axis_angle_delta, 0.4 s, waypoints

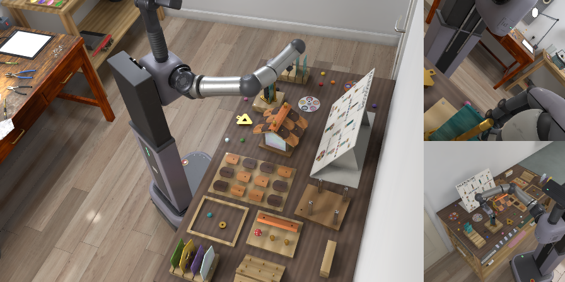R 417 -290 161, -12 -2 -99, -46 89 4, 0, tips 13 34 104, 20 45 105, 6 46 105, -9 34 48. Base. Camera -558 -1381 1527, 31 56 -77, 78 -61 -13

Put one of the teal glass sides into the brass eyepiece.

position: -0.1 0.0 -1.2; thumb: 0.2 1.1 -0.4; index: -0.1 -0.6 -0.2; middle: -0.1 -0.6 -0.3; ring: 0.0 0.0 0.0
